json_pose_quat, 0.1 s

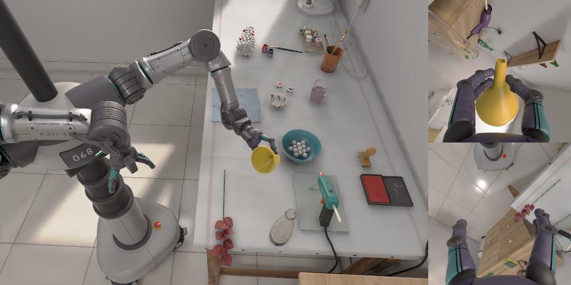R 273 38 323, 0 0 -100, 0 100 0, 83, tips 0 -50 96, 8 49 97, -8 49 97. L 411 368 226, 99 -15 3, 5 53 84, 13, tips 0 12 96, 8 -12 97, -8 -12 97. Camera 629 -45 869, -44 41 -80, 67 74 0
{"right": {"position": [0.273, 0.038, 0.323], "rotation": [0.001, -0.001, 1.000, 0.000], "gripper": 0.083, "thumb": [0.000, -0.050, 0.096], "index": [0.008, 0.049, 0.097], "middle": [-0.008, 0.049, 0.097]}, "left": {"position": [0.411, 0.368, 0.226], "rotation": [0.653, 0.380, 0.583, 0.299], "gripper": 0.013, "thumb": [0.000, 0.012, 0.096], "index": [0.008, -0.012, 0.097], "middle": [-0.008, -0.012, 0.097]}}

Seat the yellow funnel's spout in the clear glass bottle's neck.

{"left": {"position": [0.445, 0.350, 0.234], "rotation": [0.706, 0.286, 0.629, 0.157], "gripper": 0.000, "thumb": [0.000, 0.001, 0.091], "index": [0.008, -0.003, 0.094], "middle": [-0.008, -0.003, 0.094]}}
